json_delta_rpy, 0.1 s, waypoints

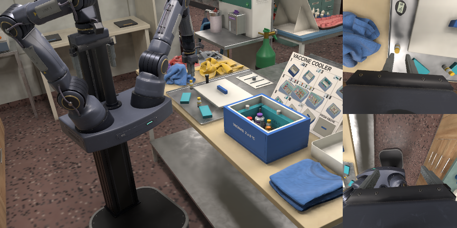R 330 -200 504, 0 0 -100, 0 -100 0, 110. L -132 587 107, 0 0 -100, 98 -22 0, 29. Base. Camera 1310 -645 883, -71 52 -48, 63 77 -10

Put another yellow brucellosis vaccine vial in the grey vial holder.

{"right": {"position": {"x": 0.1, "y": -0.2, "z": -0.1}}, "left": {"position": {"x": -9.4, "y": 1.9, "z": -8.9}, "rotation": {"roll": 0.1, "pitch": 0.4, "yaw": 0.0}}, "base": {"forward": 0.0, "left": -0.2, "turn_left": 0.0}}
